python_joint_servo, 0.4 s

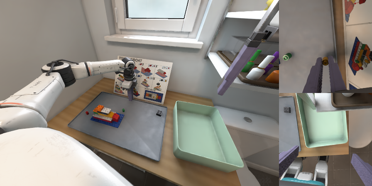R joints 136 25 -106 85 -50 98 -122, 427 -112 358, 0 0 -100, 0 -100 0, 128. L joints 83 52 -89 78 -93 84 -48, 533 356 46, 1 0 -100, 97 26 1, 14. Torso joints 373. Base. Head 31 40. Camera 143 44 512, 65 40 -64, 52 -85 0
right.servo_j([2.367, 0.432, -1.850, 1.492, -0.867, 1.717, -2.132])
right.gripper.move(0.128)
left.servo_j([1.455, 0.904, -1.561, 1.370, -1.628, 1.472, -0.842])
left.gripper.move(0.014)
torso.move(0.373)
base.move(0.000, 0.000, 0.000)
head.move(0.549, 0.699)

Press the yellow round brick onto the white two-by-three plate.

left.servo_j([1.566, 1.195, -1.561, 1.781, -1.572, 1.574, -0.725])
left.gripper.move(0.006)
